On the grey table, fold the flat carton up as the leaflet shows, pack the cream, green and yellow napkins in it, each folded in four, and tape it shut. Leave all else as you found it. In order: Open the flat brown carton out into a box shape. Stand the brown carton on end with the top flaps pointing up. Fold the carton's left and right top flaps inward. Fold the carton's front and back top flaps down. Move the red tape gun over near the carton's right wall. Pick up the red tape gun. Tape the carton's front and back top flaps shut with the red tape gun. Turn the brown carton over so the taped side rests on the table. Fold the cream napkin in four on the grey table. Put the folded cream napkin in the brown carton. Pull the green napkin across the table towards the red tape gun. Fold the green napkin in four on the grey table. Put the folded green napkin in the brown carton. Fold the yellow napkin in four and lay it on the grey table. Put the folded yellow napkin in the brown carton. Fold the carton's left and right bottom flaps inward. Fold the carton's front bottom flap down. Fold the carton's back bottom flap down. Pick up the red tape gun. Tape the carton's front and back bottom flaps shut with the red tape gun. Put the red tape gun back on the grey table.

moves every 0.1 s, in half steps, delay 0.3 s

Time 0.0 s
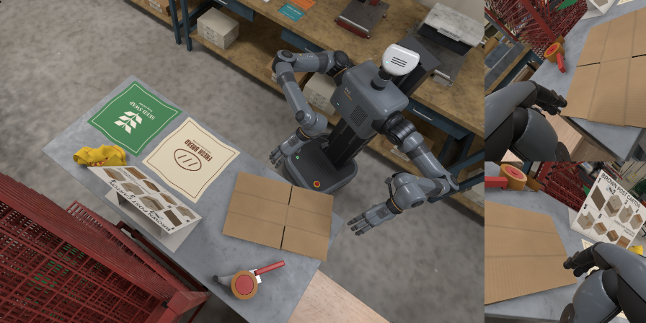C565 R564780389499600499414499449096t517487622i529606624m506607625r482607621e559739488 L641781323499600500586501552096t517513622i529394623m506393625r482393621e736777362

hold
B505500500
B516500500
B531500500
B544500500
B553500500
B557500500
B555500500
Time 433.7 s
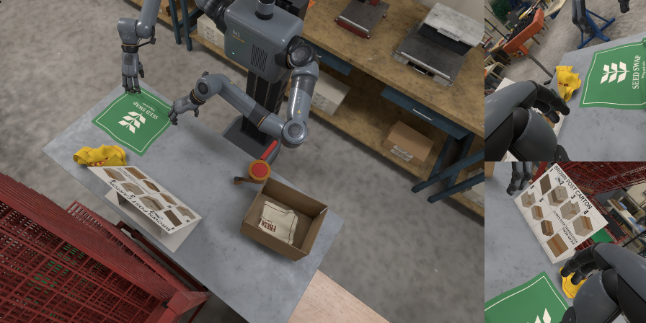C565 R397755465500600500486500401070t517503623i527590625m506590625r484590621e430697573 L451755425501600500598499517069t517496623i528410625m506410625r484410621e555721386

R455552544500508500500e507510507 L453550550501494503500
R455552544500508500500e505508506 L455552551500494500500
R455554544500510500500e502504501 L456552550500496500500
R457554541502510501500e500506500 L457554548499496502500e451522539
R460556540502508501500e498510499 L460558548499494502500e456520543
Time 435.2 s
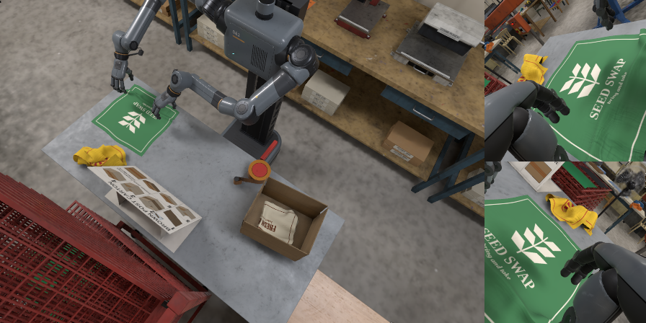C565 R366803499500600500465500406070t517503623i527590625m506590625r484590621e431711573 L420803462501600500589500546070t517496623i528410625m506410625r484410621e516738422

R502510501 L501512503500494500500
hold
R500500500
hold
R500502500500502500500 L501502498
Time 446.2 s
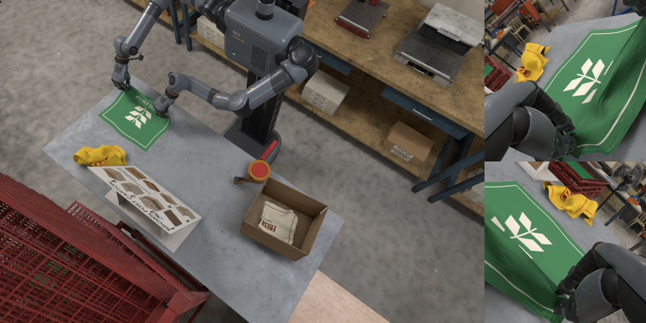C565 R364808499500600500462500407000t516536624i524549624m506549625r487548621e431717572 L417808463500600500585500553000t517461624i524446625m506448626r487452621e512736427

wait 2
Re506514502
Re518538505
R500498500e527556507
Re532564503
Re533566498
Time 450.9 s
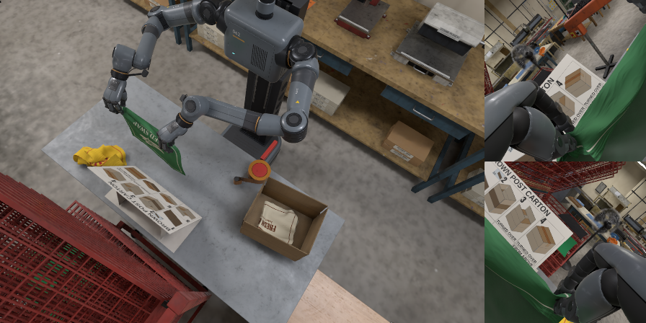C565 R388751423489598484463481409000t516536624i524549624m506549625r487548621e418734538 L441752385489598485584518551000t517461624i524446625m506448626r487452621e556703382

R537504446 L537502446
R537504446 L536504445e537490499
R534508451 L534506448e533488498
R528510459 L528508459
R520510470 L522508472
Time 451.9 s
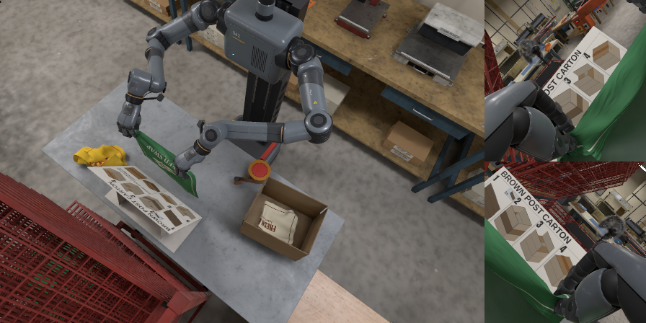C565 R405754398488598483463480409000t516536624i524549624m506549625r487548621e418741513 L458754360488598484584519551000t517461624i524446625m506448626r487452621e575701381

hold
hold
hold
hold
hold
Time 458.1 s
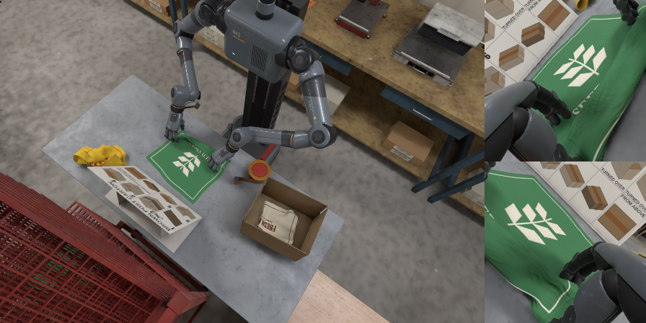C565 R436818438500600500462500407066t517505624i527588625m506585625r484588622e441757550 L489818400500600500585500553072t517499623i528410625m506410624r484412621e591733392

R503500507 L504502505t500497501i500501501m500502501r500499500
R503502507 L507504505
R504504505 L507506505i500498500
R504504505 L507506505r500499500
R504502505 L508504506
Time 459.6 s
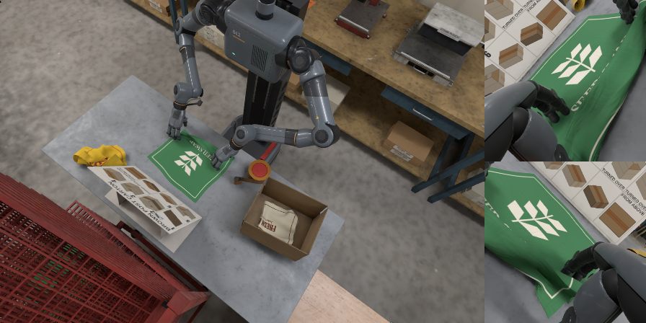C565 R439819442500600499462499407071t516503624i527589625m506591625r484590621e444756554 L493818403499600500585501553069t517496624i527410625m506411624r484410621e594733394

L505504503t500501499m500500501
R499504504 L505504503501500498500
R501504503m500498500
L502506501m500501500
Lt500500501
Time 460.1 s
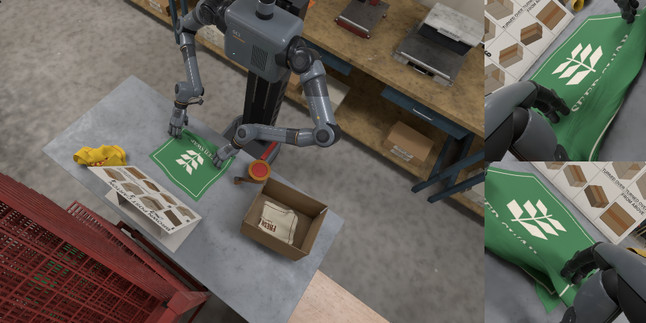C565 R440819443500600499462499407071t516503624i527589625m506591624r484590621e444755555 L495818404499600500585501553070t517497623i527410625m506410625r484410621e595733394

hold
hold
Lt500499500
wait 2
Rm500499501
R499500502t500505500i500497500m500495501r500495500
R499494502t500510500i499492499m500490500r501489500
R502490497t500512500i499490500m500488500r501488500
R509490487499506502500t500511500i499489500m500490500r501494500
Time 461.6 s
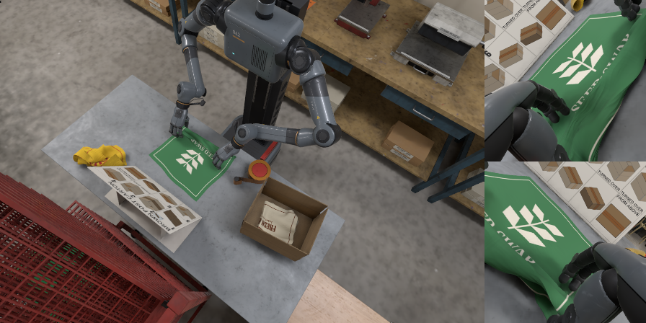C565 R441817441499600497457497410047t517515624i526579625m506578625r485578621e447758554 L495818404499600500585501553070t517496624i527410625m506410625r484410621e595733394

R500500493499504502500t500502500i500498500m500499500r500498500
R500502493t500499500i500501500r500501500
R501508496497502501500
R499510497r500501500
R499506502500500500500
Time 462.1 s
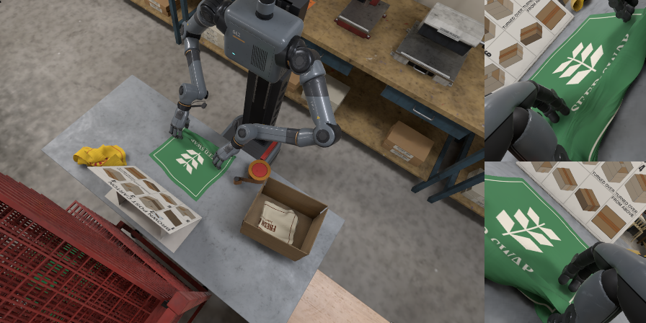C565 R442817439497600496453495412040t517518623i526574625m506575624r485574621e450761552 L495818404500600500585501553070t517496624i527410625m506410624r484410621e595733394

hold
R500500500
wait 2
R498502496
R498506496 Lt501500500
R498506499
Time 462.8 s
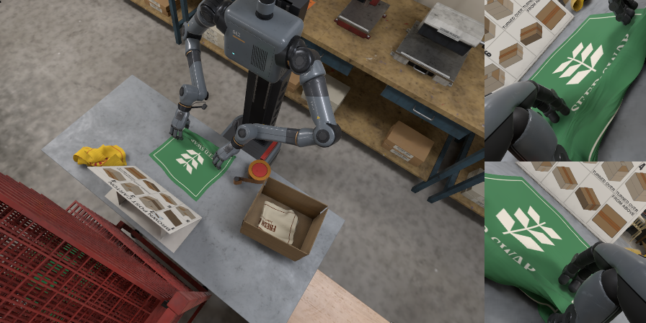C565 R442818439497600495453494412040t517518623i526575624m506575624r485575621e450761552 L495818404500600499585501553070t517496624i527410625m506410624r484410621e595733394

R500506500
hold
Lt499500500
Rt501501501
hold
R499506502t501495501i500505500m500505500r500505500
Rt501488500i501511500m500511500r499511500
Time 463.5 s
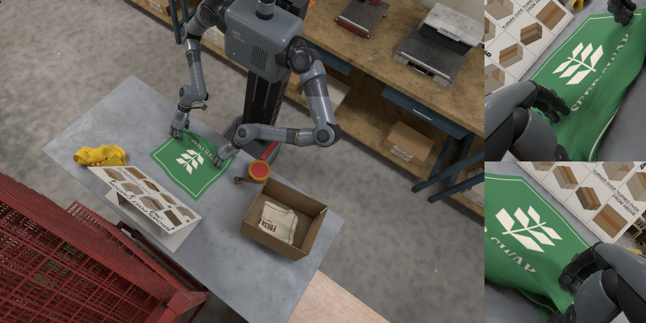C565 R441819438497600495453494412041t516518623i526575624m506575624r485575621e450761552 L495818404499600499585501553070t517496624i527410625m506410625r484410621e595733394

R499506504t501479499i501515500m500516500r499515500
R503506507t501472498i502516500m500517500r499516500
R503506507t501471495i502517500m500518500r498517500
R501506506t501473492i501513500m500516500r499515500
R501504506r499510500
R501502506t500497499i500504499r499506500
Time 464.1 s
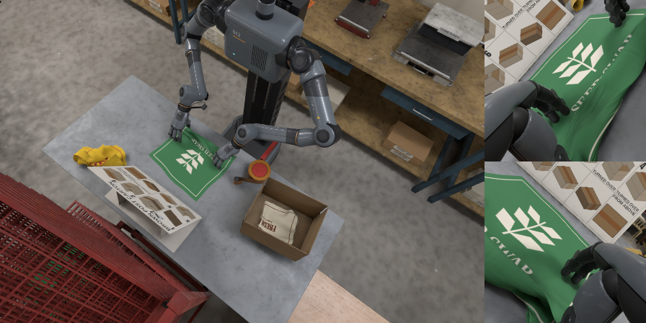C565 R442819438497600495453494412082t517496623i528593625m506593625r483593621e450761552 L495818404499600500585501553070t517497624i527410625m506410624r484410621e595733394

R502502504t499508504
R502504504t499511505 Lt501500500
R502506504
R502508504t499508503
R499508504t500508503
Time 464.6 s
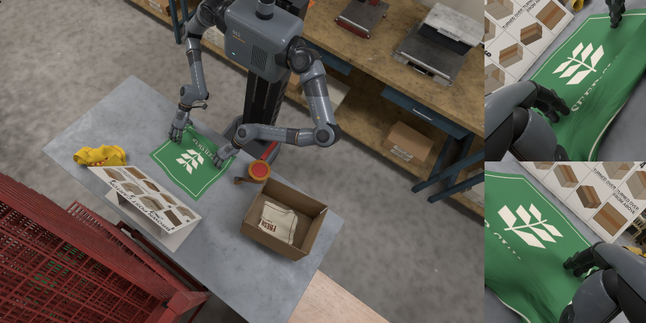C565 R442819440497600495453494412096t517481619i529606624m506607625r482607621e451761553 L495818404500600500585501553070t517497624i527410625m506410625r484410621e595733394

R499506504t500508503 Lt499500500
R499506504t500508503
R501506506t500508503
R501506506
R501506506t499507502
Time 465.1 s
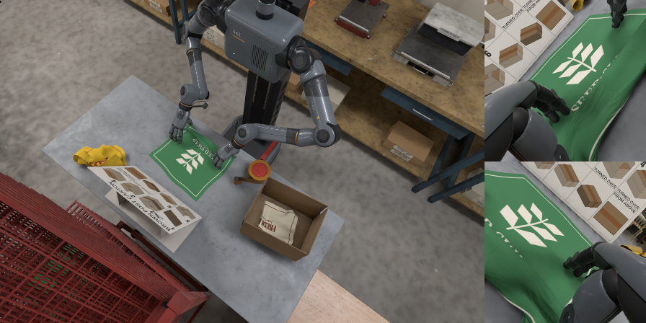C565 R443819441498600496453495412096t517485621i529606624m506607625r482607621e451761554 L495818404499600500585501553070t517497624i527410625m506410625r484410621e595733394

R499506504 Lm500502501
R499506504t499504501
R498506506
R500506507t499502501
Rt499501500 Lm500501500
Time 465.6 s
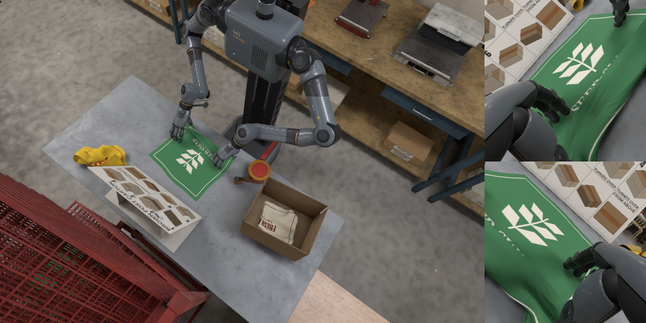C565 R443819442498600495453495412096t517490623i529606624m506607625r482607621e451760555 L495818404499600499585501553070t516497624i527410625m506410625r484410621e595733394

R499506504t499499500
Rt499498499
R501506503t499497499
hold
Rt500498499
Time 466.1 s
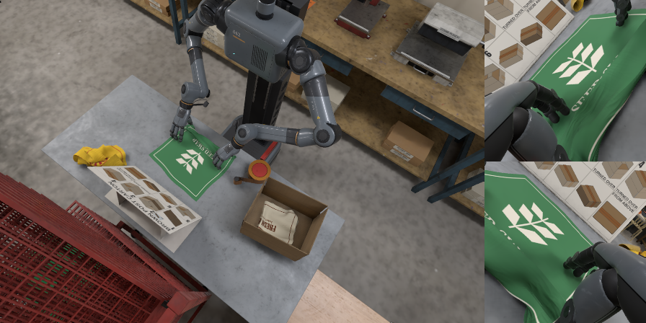C565 R443819443498600495453495412096t517491623i529606624m506607625r482607621e452760556 L495818404499600499585501553070t516497624i527410625m506410625r484410621e595733394

Rt500497498
Rt500496498
R499502502496500502500t500496498 L502502501498500503500
R501500503492500504500t500496498 L503502502494500508500
R504500505491500506500 L507500505495500511500t501500500
R504500508492500504500t500499500 L508502506495500511500m500499500
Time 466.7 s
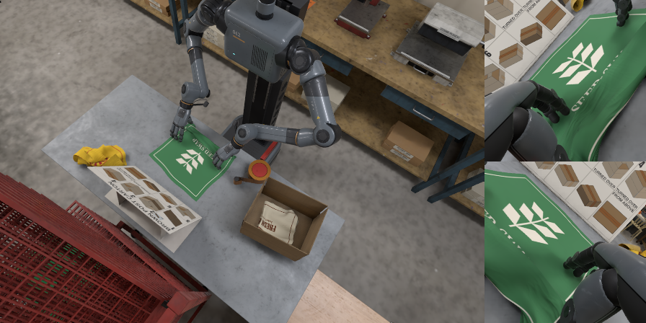C565 R443819443497600495453494412096t516485620i529606624m506607625r482607621e452760557 L495818404499600499585501553070t516497624i527410625m506410625r484410621e596734394

R505502511493500503500t501501500 L510504507t501500500
R504506512 L512508508498500503500
R504506515 L512508511
R504506515t501500500 L514508512t501503500
R504506515 L513506509
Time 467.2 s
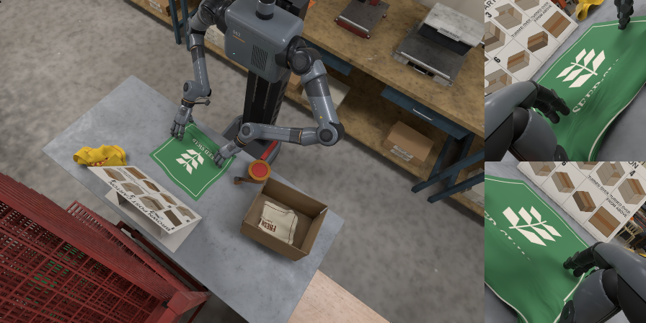C565 R444819445494599489454487412096t516482619i529606624m506607625r482607621e456759561 L496817406492600495585510552068t516495624i527410625m506410625r484410621e600735397

R504506515 L513506509t502504500
R506504516 L513506509t501505500
R504504515 L513506509t501505500
R503504509
Rt500500501 Lt501504500
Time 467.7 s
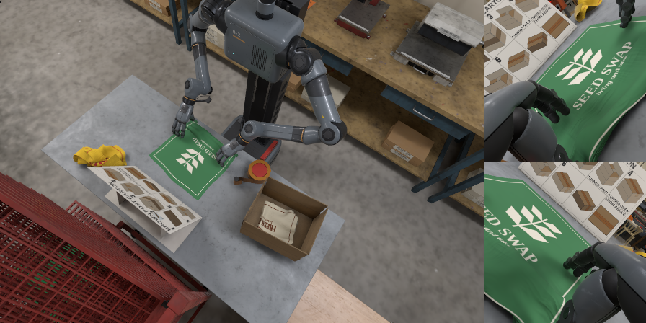C565 R445819448494599489454488412096t517482618i529606624m506607625r482607621e458757564 L499817408492599495585510552068t517495624i527410625m506410625r484410621e603735398

L502508501
hold
Rt500508504i500498501m500498500r500497500 L502506501
R500496500t500515504i499492501m500492500r501491500 L502498501
R498486499t500519505i499489501m500488500r501488500 L501488498t500502500
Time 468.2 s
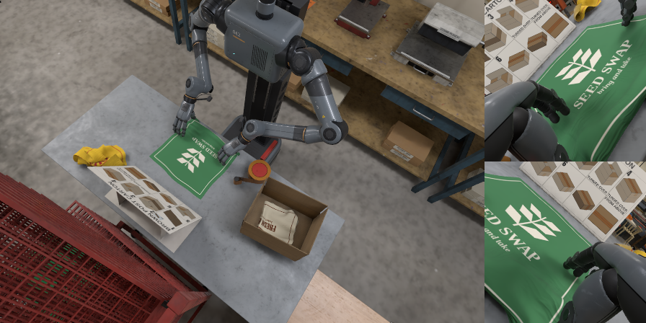C565 R446819450494599489454487412096t517481619i529606624m506607625r482607621e458757565 L500817409492599495585510552070t517497624i527410625m506410625r484410621e603735399

R496474495t500516503i499488500m500488500r501489500 L496476495t499500500
R493466493500502500500t500510501i500496500m500495500r500496500 L494470491500498500500t499498500
R489470485503506499500i500496500m500495500r500496500 L487474484501490498500t499497500
R484480477504510498500t500497499i500499500m500499500r500495500 L481484475502482497500
R482486470505512496500t500502501i499493500m500495500r500496500 L476492471502482497500e472504488
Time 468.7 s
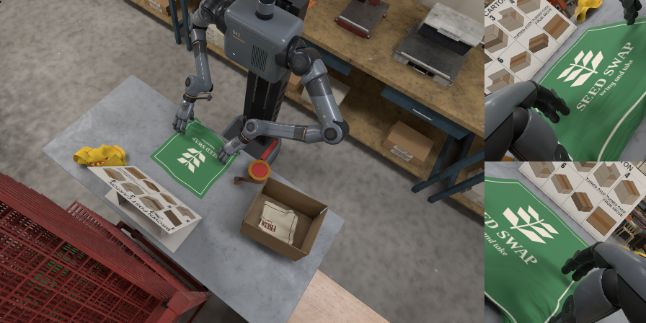C565 R446815449494599489453487412076t517501625i528592625m506594625r483594621e457756565 L500814409491599495584510553072t517499624i527410625m506410625r484410621e604733398

R480492469505512496500t500501500i500499500m500498500r500499500 L475494466502482497500
R480496469504512498500t501509500i500497500 L474496467502482497500
R480500472504512498500t501517499i500493500m500497499 L476500469502482497500
R480504472504510498500t501525498i499487500m500493499 L476504469502484497500
R480510472504508498500t499494499i500504500m500501500 L477510470501486498500
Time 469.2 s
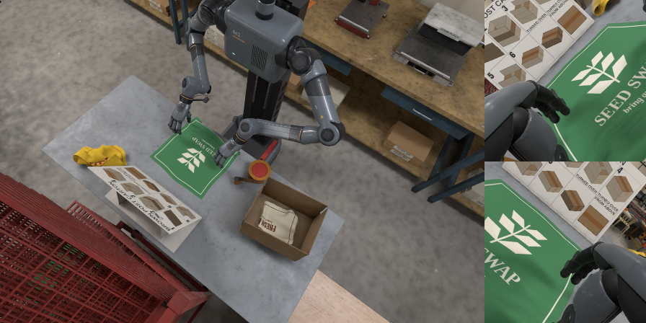C565 R441810443496600493445492417069t517503624i527588625m506590625r484590621e454761556 L494810401495600496576507565070t517497624i527410625m506410625r484410621e597734395

R484518474504510498500 L480516472501484498500
R486524481504510498500 L483522479502484497500
R492526490e498506482 L491524489e480512501
R497524498500502500500e497500493 L498524496e492506502
R499520502 L500518500
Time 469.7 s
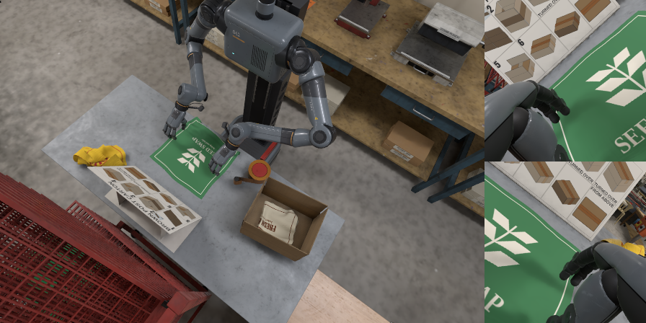C565 R436813436498600497437496423065t517508624i527588625m506589624r484590621e454766546 L489813393498600498565503576070t517497624i527410625m506410625r484410621e590738395

R502512501 L502514501
R502508501
hold
L499500502
hold
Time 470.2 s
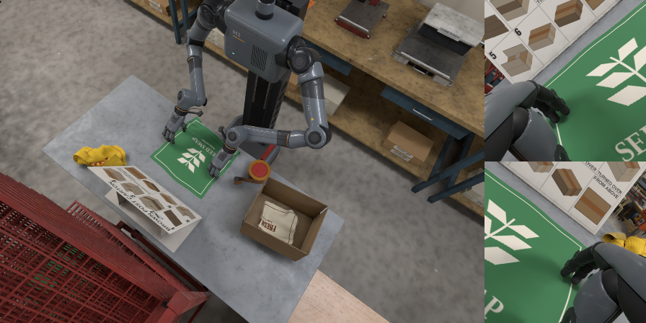C565 R436818435498600498435497424069t516504623i527590625m506590625r484590621e454766545 L488818392499600498563503577070t517497624i527410625m506410625r484410621e589740395

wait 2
L500502500
R500504500 L500504500
R500506500 L500506500500498500500
R500506500 L500508500
R500508500 Lt501499500
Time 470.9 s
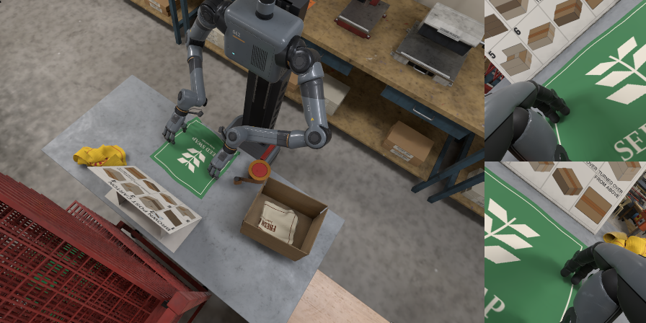C565 R436818435498600498435497424069t516504623i527590625m506590625r484590621e454766545 L488818392498600498563503577070t516497624i527410625m506410625r484410621e588740395

Rt501499501 Lt502499500
hold
hold
Rt502499500 Lt502499500
R500508500t501502500i500496500m500495500r500496500 Lt501494500i500504500m500505500r500505500
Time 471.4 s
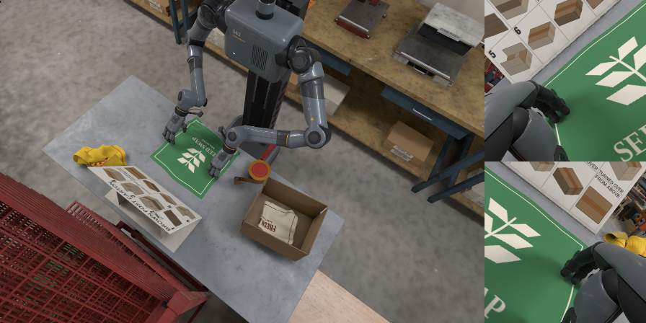C565 R436819435498600498435497424070t516504624i527590625m506590624r484590621e454766545 L488818392499600498563503578070t516497623i527410625m506410625r484410621e588740396

hold
R500506500t501504500i500496500m500495500r500496500 Li500504500r500505500
Ri500496500m500495500r500495500 Lt501493501i500504500m500505500r500505500
Rt501504500i500496500m500495500r500495500 Li500505500m500505500r500505500
Rt501504500i500496500m500495500r500495500 Li500505500m500505500r500505500
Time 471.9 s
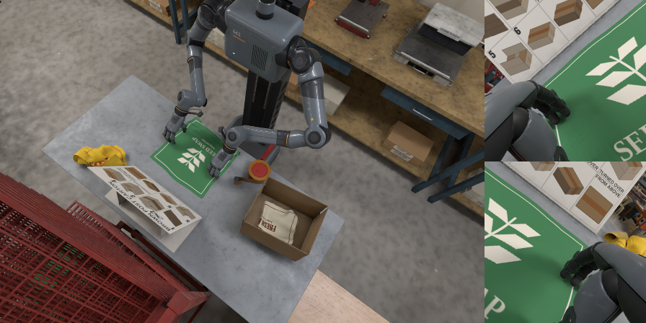C565 R436819435498600498436498424065t516505624i527586625m506585625r484587621e454766545 L488818392498600498563503578065t516495623i527414625m506414625r484415621e588740396

Rt501505500i500495500m500495500r500495500 Lt501495500i500505500m500505500r500505500
Rt501505500i500495500m500495500r500495500 Li500505500m500505500r500505500
Rt501505500i500495500m500495500r500495500 Li500505500m500505500r500505500
Rt501506500i500495500m500495500r500495500 Lt501495500i500505500m500505500r500505500
Ri500495500m500495500r500495500 Lt501494500i500505500m500505500r500505500
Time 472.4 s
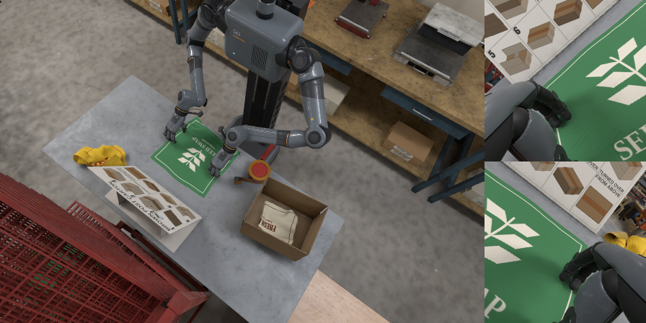C565 R436819435498600498435497424056t516507623i527579625m506577625r485579621e454766545 L488818393499600498563502578056t516493624i526421625m506421625r485422621e588740395

Rt500506500i499494500m500495500r500495500 Lt501494500i499505500m500505500r500505500
Rt500507500i499494500m500495500r500494500 Lt501493500i499506500m500505500r500505500
Ri499494500m500495500r501494500 Lt501493500i499506500m500505500r500505500
Rt501507500i499494500m500495500r501494500 Lt501493500i499506500m500505500r500505500
Rt501507500i499494500m500495500r501494500 Lt501493500i499506500m500505500r500505500
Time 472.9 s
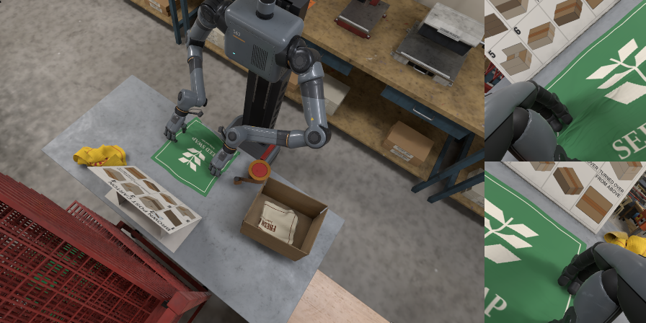C565 R436819435498600498435497424044t516511623i526571625m506570625r485571621e454766545 L488818393498600498563502578045t516490623i526428625m506428625r485430621e588740395

Ri499494500m500495500r501494500 Lt500493500i499506500m500505500r500505500
Rt500507500i499494500m500495500r501494500 Lt500493500i499506500m500505500r500505500
Rt500507500i499494500m500495500r501494500 L502508497500500500500t500493500i499507500m500505500r500505500
Rt500507500i499494500m500495500r501494500 Lt501493500i499507499m500505500r500505500
Rt500507500i499493500m500495500r501494500 Lt501493500i499507499m500505500r500505500
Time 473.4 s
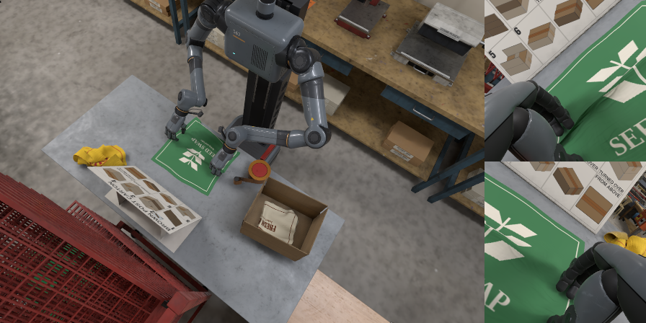C565 R436819435498600498435497424031t517516623i525563625m506563625r486563621e454766545 L488818393498600498563503578032t516484623i525436625m506435625r486437621e588740395

Rt500507500i499493499m500495500r501494499 L503510499t500493500i499507500m500505500r500505500
Rt501507500i499493499m500495500r501494499 Lt500492500m500506500r500505500
Rt501508500i499494499m500495500r501494500 L501508498t500491500i499506500m500506500r500505500
Rt501507500m500494500 Lt500492499i499507498m500506499r500505500
Rt500508500i500497499m500494500r500497500 Lt501491499m500506499r500505500
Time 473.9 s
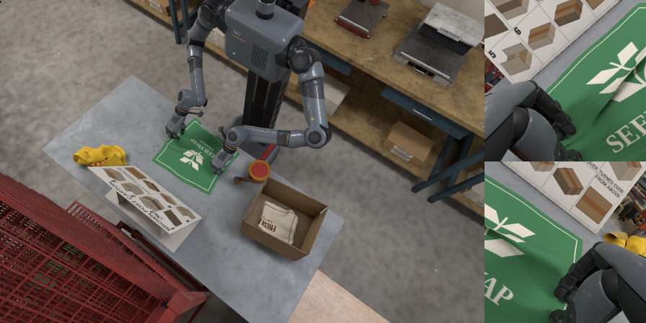C565 R436819435498600498435497424013t516524624i524552625m506554625r487552621e454766545 L488818392498600498563503578016t516477624i524446626m506443625r487445621e588740396

Rt500508500 Lt501491499m500506499r500504500
Rt500508500 Lm500505500
Rt500508499 Lt501492500
Rt500508499 Lt501492499i500501500m500502499
Rt500508499 L501510498t502482495i499507497m500505497
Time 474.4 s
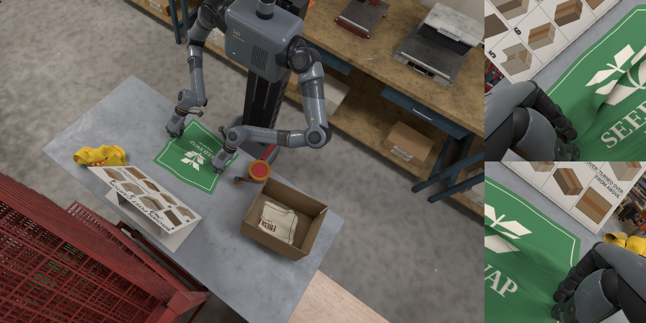C565 R436819435498600498435497424000t517533624i524547624m506547625r487548621e454766545 L488818393498600498563503578003t516471624i524452624m506450625r487452621e588740396

Lt503473490i499513494m500509495
R497508501t501507500i500501501 Lt503471489i499514494m500510495
Rt501508499 L502508497
hold
Rt502514495i499493497m500496497 Lt503474489i499511495
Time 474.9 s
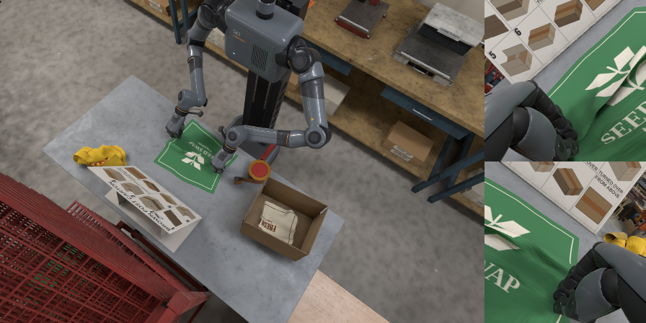C565 R436819435498600497435497424000t516538625i524550625m506548625r487548621e454766545 L487818393498600498563503578000t518466624i523454623m506450625r487452621e588740396

R498508499t503523491i499488495m500493496
Rt504530486i499484493m500491495
hold
hold
R497506501 L506510499
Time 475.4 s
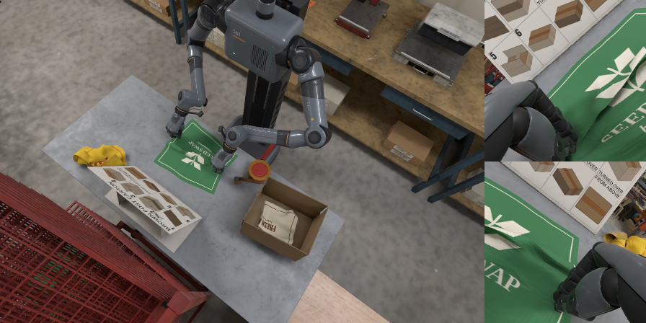C565 R436819435498600497435497424000t515542624i524548624m506547625r487548621e454766545 L487817392498600498563503578000t515463623i523456623m506451625r487452621e588740395

hold
L504510498
R497508501
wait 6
R497506501
hold
R497508501
L506508499
hold
hold
L501510498
hold
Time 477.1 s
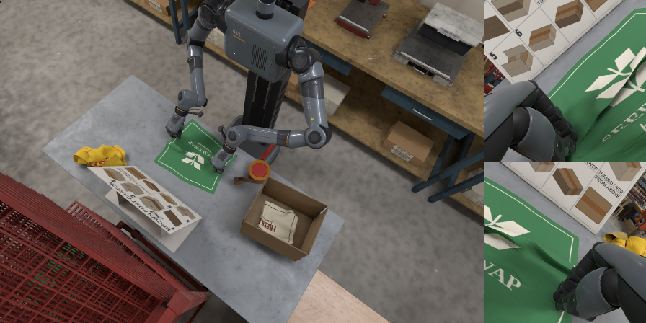C565 R436819435498600497435497424000t515542624i524548624m506547625r487548621e454766545 L488817392498600498563503578000t515463623i523456623m506451625r487452621e588740395

R499506502
hold
R497508501
hold
hold
hold
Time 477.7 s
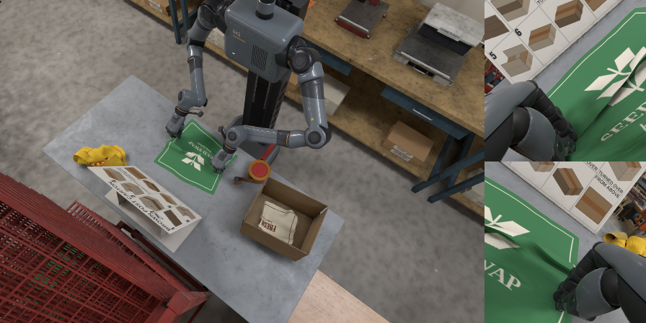C565 R436819435498600497435497424000t515542624i524548624m506547625r487548621e454766545 L487818392498600498563503578000t515463623i523456623m506451625r487452621e588740396

L504510498
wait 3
R497502501 L504504498
R497496501 L504498498
R498486499 L503490499
R499478497 L502482501
R500476500 L502476501
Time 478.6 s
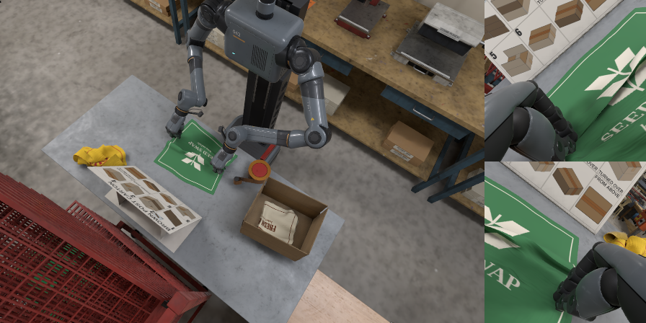C565 R435819435498600498435497424000t515542624i524548624m506547625r487548621e454766545 L488817392498600498563503578000t515463623i523456623m506451625r487452621e589740395

R500476500 L501476498
R498476499 L499476497
R497478498t502501500i500503501m500504500r500504500 L498478499
R499480497 L500480500
R500484500i500502500r500503500 L500484500
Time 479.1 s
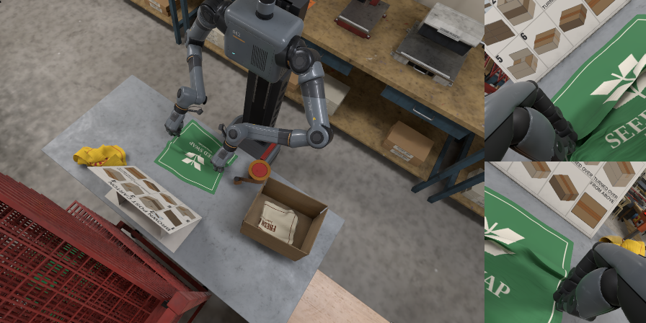C565 R435813435498600498435497424000t515542624i524548624m506547625r487548621e454766545 L488812392498600498563503578000t515462623i523456623m506451625r487452621e590738395

R500488500t501501499i500501500 L500488500
R500494500 L500494500
R498498499
Rt501503499i500502500
R500500500t501504499i500502500m500499500
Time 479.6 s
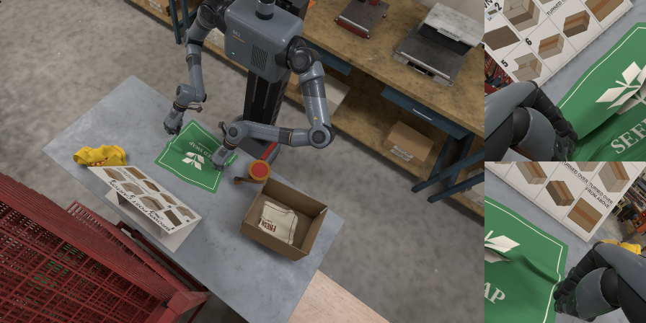C565 R435809434498600498435497424000t516539624i524549625m506551625r487551621e453766545 L488808392498600498563503578000t515462623i523456623m506451625r487452621e591736394

hold
hold
Ri500503500 L500498500
hold
Rt501503499 L500500500
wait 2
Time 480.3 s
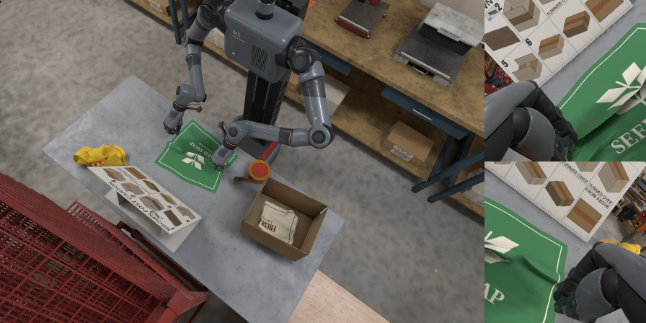C565 R435808434498600498435497424000t515539624i524549624m506551625r487551621e453766545 L488808392498600498563503578000t515462623i523456623m506451625r487452621e591736394

Rt501504499
Ri500503500
Ri500503500
hold
hold
Rt501503499
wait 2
Rt501504499i500503500m500500499
Ri500503500
Ri500503500
Rt501504499i500503500
Ri500503500
Ri500503500
Ri500503500m500499500
Ri500503500
Ri500503500
Ri500503500
Ri500503500
Ri500503500
Ri500503500
Ri500503500
Rt501503499i501506501
R501500498t500494501i501514503m500509502r499509502
R501500496501498498500t500472503i503531504m500530504r497530504
R500502493t501454500i504544502m500542502r496542502
R500502493503498499500t501458497i504542497m500539498r496540498
R500502493t501475496
R500500493501498498500i501514497m500512497r499511497
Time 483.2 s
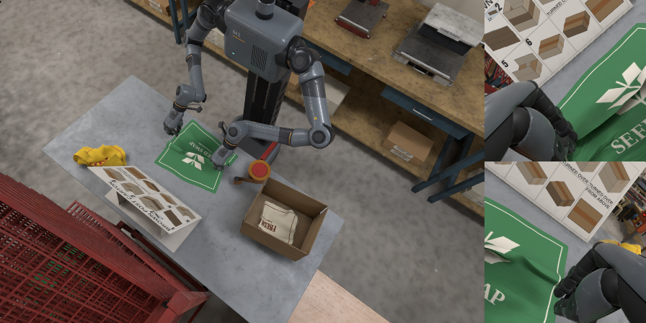C565 R435808434498600498436497423013t515531625i525560627m506561627r486562624e452766544 L488808392498600498563503578000t515462623i523456623m506451625r487452621e590736394

R500500493
R499502494500498500500
R499502494501498498500t501501500i500502499
R500502493501498498500
R500502493503498499500
